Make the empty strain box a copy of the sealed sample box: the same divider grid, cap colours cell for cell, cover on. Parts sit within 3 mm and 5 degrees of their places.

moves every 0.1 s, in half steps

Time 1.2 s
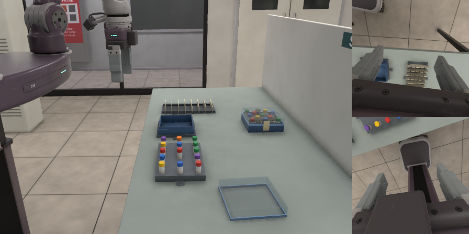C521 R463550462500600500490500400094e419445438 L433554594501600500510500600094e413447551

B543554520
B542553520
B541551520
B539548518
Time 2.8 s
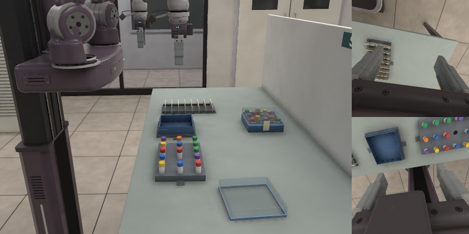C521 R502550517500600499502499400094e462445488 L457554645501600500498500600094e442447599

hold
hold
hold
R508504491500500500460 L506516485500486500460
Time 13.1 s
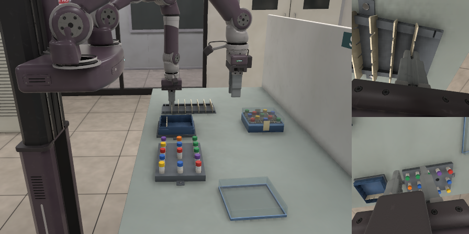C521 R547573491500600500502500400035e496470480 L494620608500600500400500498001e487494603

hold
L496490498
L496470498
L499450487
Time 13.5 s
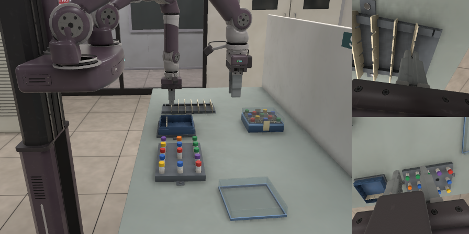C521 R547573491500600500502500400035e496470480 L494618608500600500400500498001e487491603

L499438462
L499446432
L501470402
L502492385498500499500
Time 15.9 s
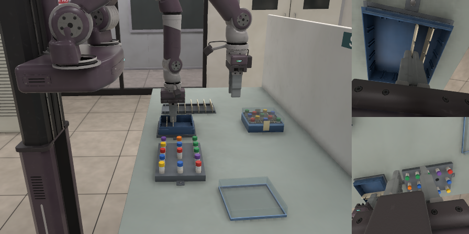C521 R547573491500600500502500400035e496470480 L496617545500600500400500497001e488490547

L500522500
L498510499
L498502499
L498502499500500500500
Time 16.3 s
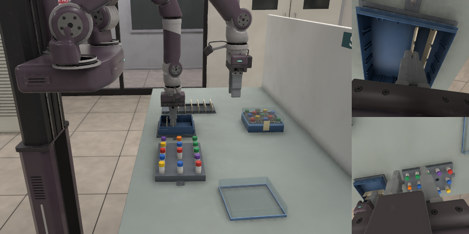C521 R547573491500600500502500400035e496470480 L496619545500600500400500497001e487493547

hold
hold
L500502500500500500515
hold
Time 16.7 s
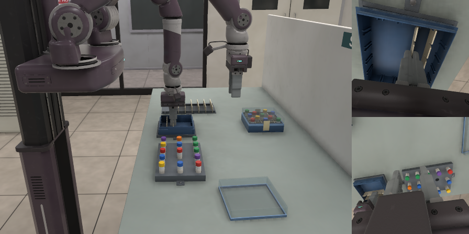C521 R547573491500600500502500400035e496470480 L496620545500600500400500498007e488493547

hold
hold
L497484501
L498456506
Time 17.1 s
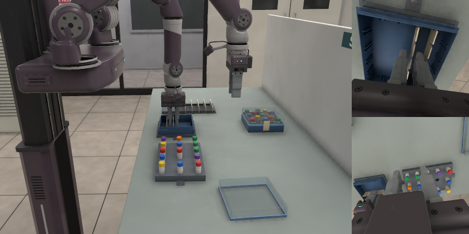C521 R547573491500600500502500400035e496470480 L497619545500600500400500498016e488493547

L499446532
L503458578
L508478612
L509492628
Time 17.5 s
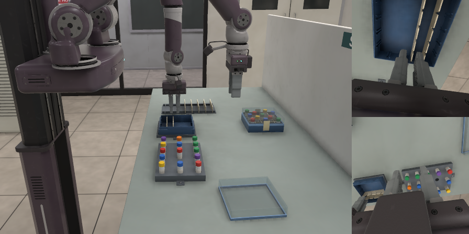C521 R547573491500600500502500400035e496470480 L498610560500600500400500498016e488484560

L508498632
L506500631
L505502620
L502502595
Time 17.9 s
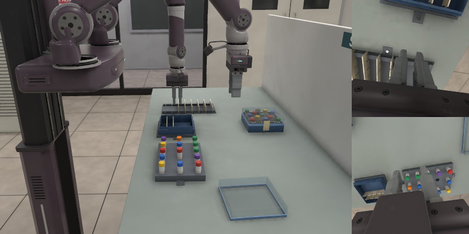C521 R547573491500600500502500400035e496470480 L501609585500600499400500498016e491483585

L501502577
L500504570
L498520560
L497540551502500501500
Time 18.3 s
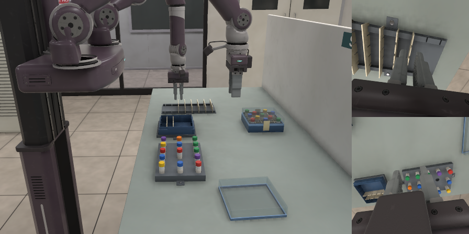C521 R547573491500600500502500400035e496470480 L502611604501600499400501498016e492485599

L497548531
L498546510
L496528498
L497510497
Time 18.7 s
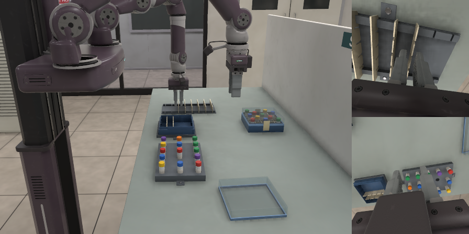C521 R547573491500600500502500400035e496470480 L502620608500600499400500498016e493494603

hold
hold
hold
L495498496500500500484
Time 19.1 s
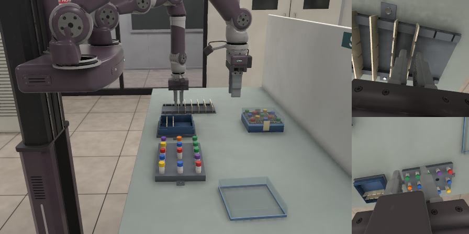C521 R547573491500600500502500400035e496470480 L502621608500600500400500498016e493494603

hold
hold
hold
L497496497
L497478497
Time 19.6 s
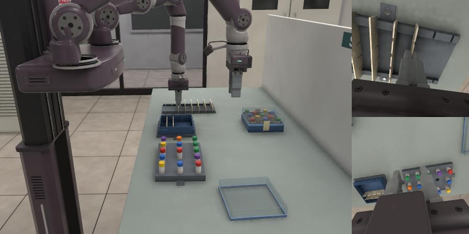C521 R547573491500600500502500400035e496470480 L502620608500600500400500498001e493494603

L498456495
L499442473
L498440449
Re502500501 L499460432e505464443
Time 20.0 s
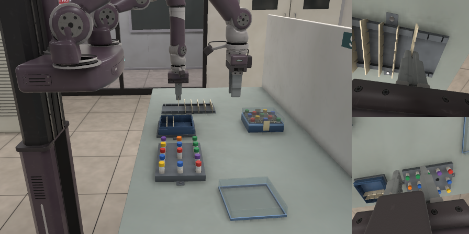C521 R547573491500600500502500400035e496470480 L502609603501600500400501498001e493483598

Re502498501 L498486425500500500500e502488435
Re502500501 L498498420e500502430
Re502500501 L500498406e498502419
L501500392
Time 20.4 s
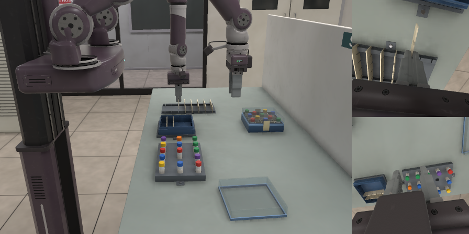C521 R547573491500600500502500400035e496469480 L502608585500600501400500498001e493482582

L501500383
L503498379
L504498382
L503500388498498499500
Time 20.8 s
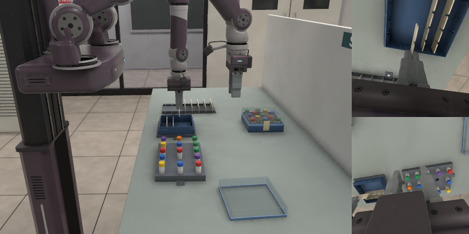C521 R547573491500600500502500400035e496469480 L503608563501600501400501498001e494482560

L502500409
L502500435
L503498464
L501498487
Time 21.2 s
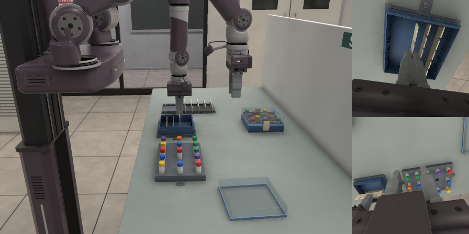C521 R547573491500600500502500400035e496469480 L503609546501600501400501497001e494483547

hold
hold
hold
hold
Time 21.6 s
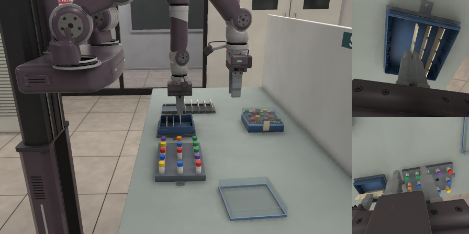C521 R547573491500600500502500400035e496469480 L503609545501600500400501497001e494483547

L496508498
L494518499500502500500
L496520500
L498520499
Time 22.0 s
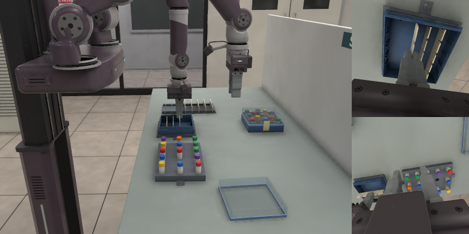C521 R547573491500600500502500400035e496469480 L503611545500600500400500498001e493486547

L498522499500500500500
L496524500
L498526499
L498526499
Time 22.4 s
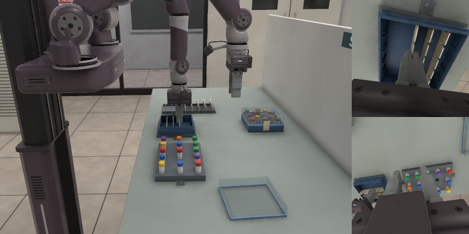C521 R547573491500600500502500400035e496469480 L503617545500600500400500498001e494491547

L498518499
hold
hold
hold
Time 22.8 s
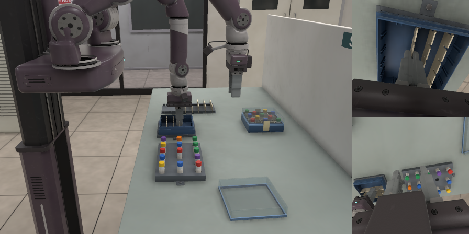C521 R547573491500600500502500400035e496469480 L503620545500600500400500498001e494494547

L497502501500500500515
hold
hold
L498498499
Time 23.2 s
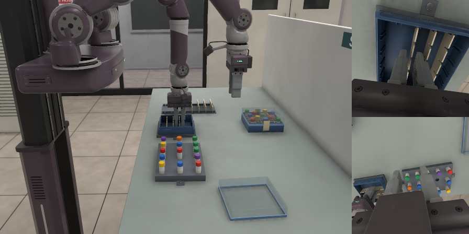C521 R547573491500600500502500400035e496469480 L503620545500600500400500498016e494494547

L498492499
L498468506
L501446518
L505450559
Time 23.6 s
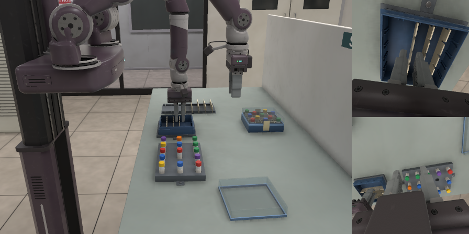C521 R547573491500600500502500400035e496469480 L503614546500600500400500498016e494488549

L508470602
L511486625
L510496627
L506500605
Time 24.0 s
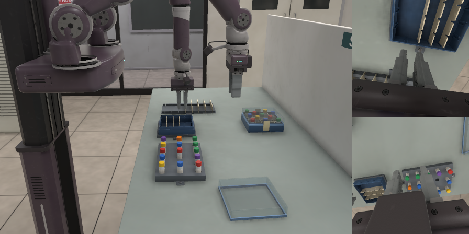C521 R547573491500600500502500400035e496469480 L506610571500600499400500498016e496484570

L503502578
L503502564
Re500502500 L503500564e516502559
L502500571e504506561
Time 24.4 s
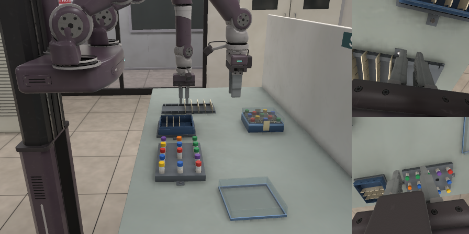C521 R547573491500600500502500400035e496469480 L508610585500600499400500498016e498483584

L501504579e485508559
L503504584e480514557
L502520571
L504536556
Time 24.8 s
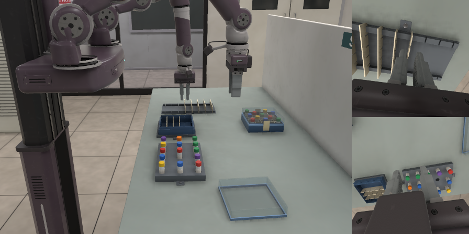C521 R547573491500600500502500400035e496469480 L509612604500600500400500498016e495487596

L502546531
L500542509
L500526500
hold
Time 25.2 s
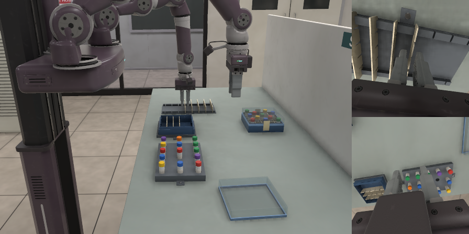C521 R547573491500600500502500400035e496469480 L510620608500600500400500498016e496496600

L496498498
hold
L498498499500500500484
hold
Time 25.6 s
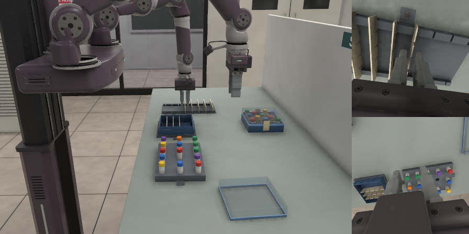C521 R547573491500600500502500400035e496469480 L510621608500600500400500498007e496496600

hold
hold
L499496497
L499478497
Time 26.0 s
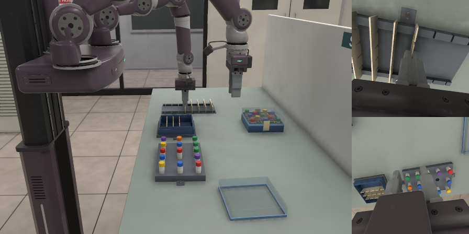C521 R547573491500600500502500400035e496469480 L510620608500600500400500498001e496496600

L498458495
L497444477
L497440451
L498458419
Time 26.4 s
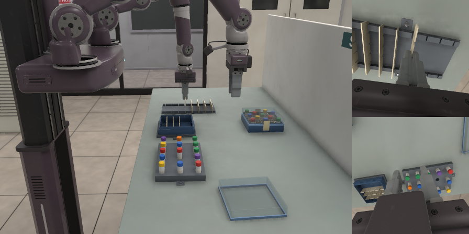C521 R547573491500600500502500400035e496469480 L510609601500600500400500498001e495485595

L497484392
L495498380
L495500380
L495500380
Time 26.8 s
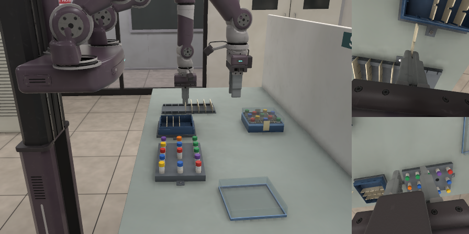C521 R547573491500600500502500400035e496469480 L509608576500600500400500498001e501482577

L497500381
L499500382
L499498386
L502498409
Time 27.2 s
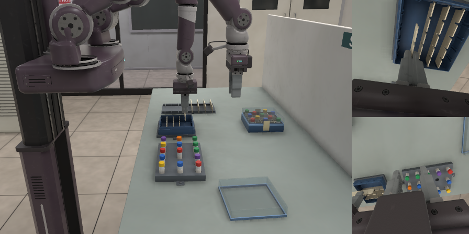C521 R547573491500600500502500400035e496469480 L508609551500600501400500498001e502483554

L504498436
L504498465
Le504500491
Le506498501
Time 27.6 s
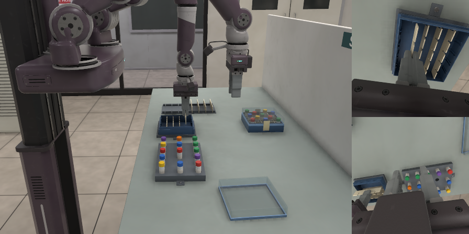C521 R547573491500600500502500400035e496469480 L509609545500600500400500498001e501483546

Le506498501
Le506498501
Le507500499
Le508500501
Re502504501 L499498502e508500501
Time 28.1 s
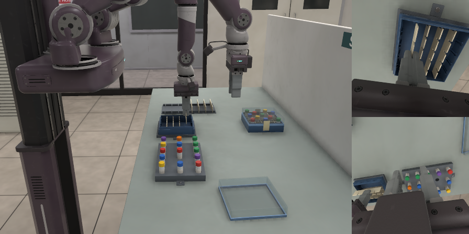C521 R547573491500600500502500400035e496469480 L509609545500600500400500498001e501483547

Le508500501
hold
hold
L496508498
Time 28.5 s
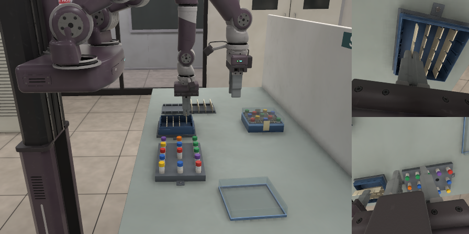C521 R547573491500600500502500400035e496469480 L510609545500600500400500498001e502483547

L496516498
L496520498
L497522501
L497522501
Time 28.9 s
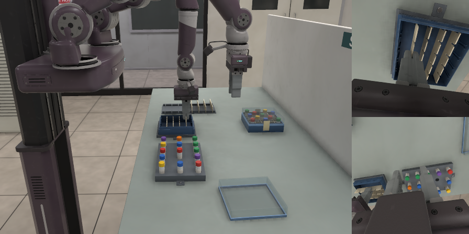C521 R547573491500600500502500400035e496469480 L509613545500600500400500498001e503487546

L498524499
L498526499
L498526499
L497516501
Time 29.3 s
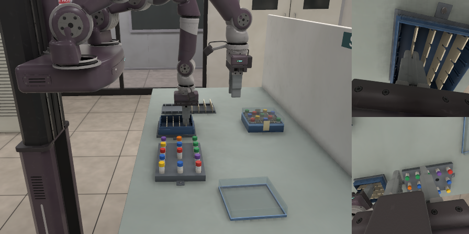C521 R547573491500600500502500400035e496469480 L509619545500600500400500498001e505493546

hold
L498502499
hold
L498502499500500500515
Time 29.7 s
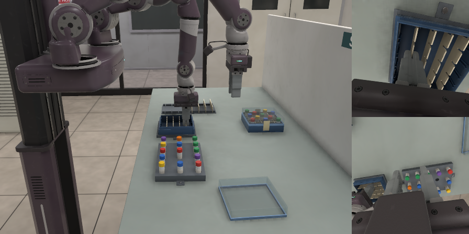C521 R547573491500600500502500400035e496469480 L509620545500600500400500498001e505493546

hold
hold
hold
L497492501
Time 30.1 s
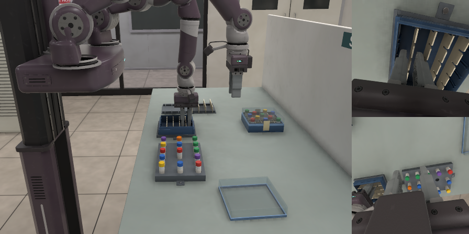C521 R547573491500600500502500400035e496469480 L509620545500600500400500498016e505494546

L498470504
L500448515
L505450553
L512464593
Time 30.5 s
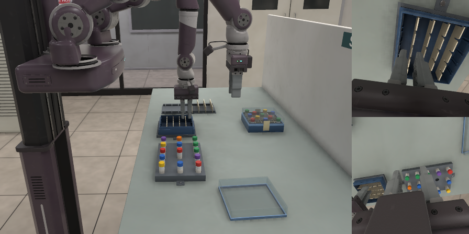C521 R547573491500600500502500400035e496469480 L510612550500600500400500498016e503486551

Re502500501 L516482618e487488605
Re504502502 L517494627e482502608
L519498626500500500500e482508606
L519496626e482508601
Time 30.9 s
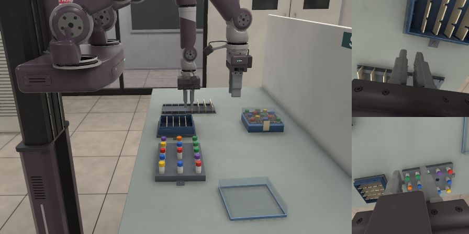C521 R547573491500600500502500400035e496469480 L514610576500600500400500498016e500484574

L517498627e481512594
L514502624e478520584
L513514606
L508528582
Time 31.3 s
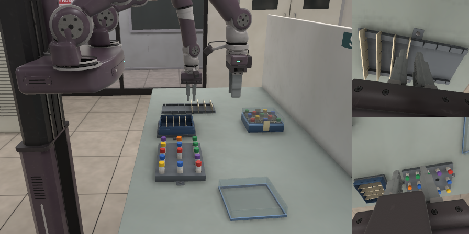C521 R547573491500600500502500400035e496470480 L517611602500600499400500498016e496489592

L503538547
L500540515
L500524500
L499506497
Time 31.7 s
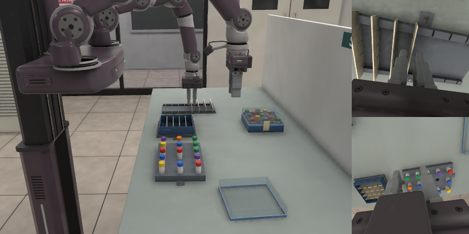C521 R547573491500600500502500400035e496470480 L518619608500600499400500498016e496496597

hold
hold
hold
hold
hold
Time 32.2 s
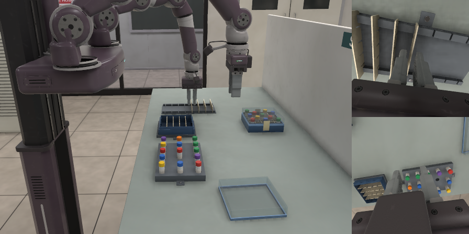C521 R547573491500600500502500400035e496470480 L518619608500600500400500498016e496496597

hold
hold
L496498498500500500484
hold
hold
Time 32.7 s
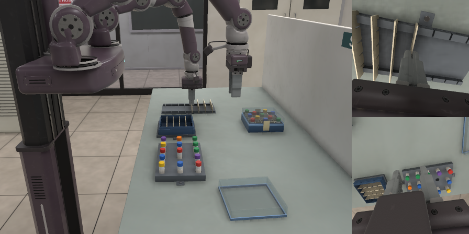C521 R547573491500600500502500400035e496470480 L518619608500600500400500498001e496496597

hold
L499484497
L499462497
L493444482500512500500
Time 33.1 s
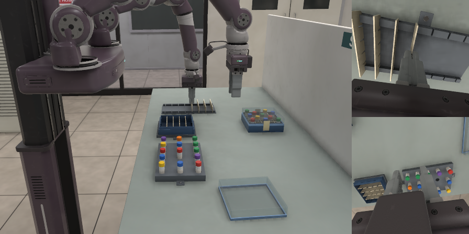C521 R547573491500600500502500400035e496470480 L518615608500600500400500498001e495493596

L484438452500530500500
L477452422500546500500
L472478403500560500500
L469496395500566500500
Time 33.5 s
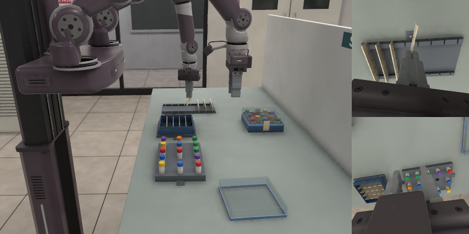C521 R547573491500600500502500400035e496470480 L514606596501600500403501523001e495482586

L468500392499568502500
L466500392499568502500
L466500392499568502500e516496418
Re506500501 L466500392500568500500e519498410
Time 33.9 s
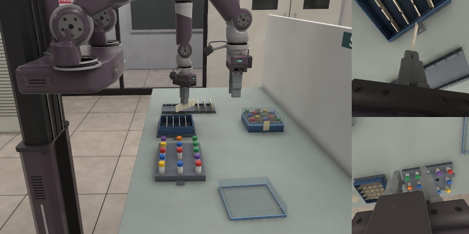C521 R547573491500600500502500400035e496469480 L508606571500600500431500572001e498480570

L465502391500570500500e512502403
L464504393500570500500e500504400
L468500394498568499500e489502399
L471500407498558499500e485502410
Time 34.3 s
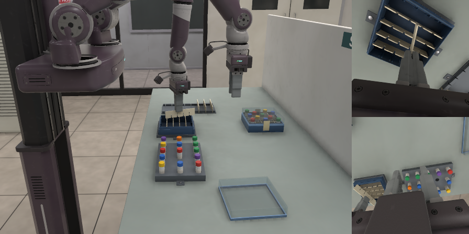C521 R547573491500600500502500400035e496469480 L501607547500600501475499597001e499480548

L477502429497546501500e485504430
L484500456497530501500e489504460
L493500482e496502485
Le501502498
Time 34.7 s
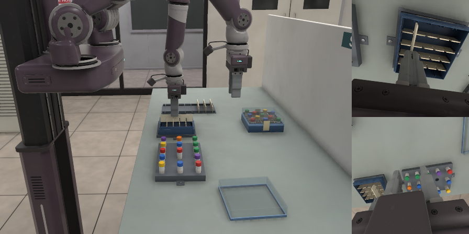C521 R547573491500600500502500400035e496469480 L498607537500600500497500600001e496480538

hold
hold
hold
L498506499
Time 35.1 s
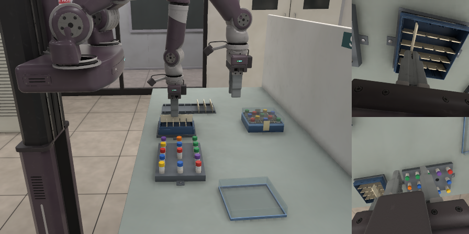C521 R547573491500600500502500400035e496469480 L498607537500600500497500600001e496480538

L497516501
L497520501
L497518501
L498518499
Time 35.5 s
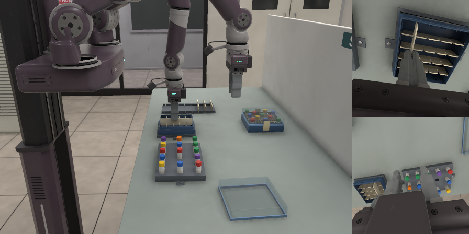C521 R547573491500600500502500400035e496469480 L498611537500600500497500600001e498485537

L500518500
L498522499
L498524499
L498514499
